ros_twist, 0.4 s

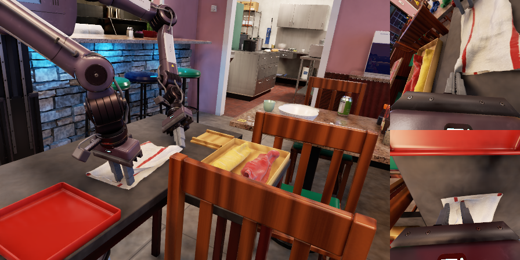R 510 -54 17, -3 31 -95, -100 -9 0, 25. L 505 206 24, 58 -58 -57, -74 -8 -67, 2. Base. Camera 964 -519 379, -46 82 -33, 85 51 8

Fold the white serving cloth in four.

right_twist: {linear: {x: -0.004, y: 0.000, z: 0.012}, angular: {x: -0.04, y: -0.02, z: 0.00}}
right_gripper: {position: 0.025}
left_twist: {linear: {x: 0.000, y: 0.000, z: 0.000}, angular: {x: 0.00, y: 0.00, z: 0.00}}
left_gripper: {position: 0.003}
cmd_vel: {linear: {x: 0.000, y: 0.000}, angular: {z: 0.000}}
